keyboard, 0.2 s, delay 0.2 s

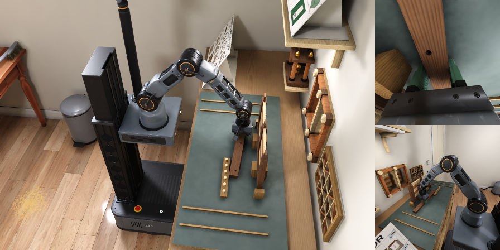R 229 1293 1161, 0 100 -1, -97 1 24, 44. Base. Camera 1322, -2 72 70, 100 3 0

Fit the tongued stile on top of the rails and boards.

> a3 r27 s1 l1 x9
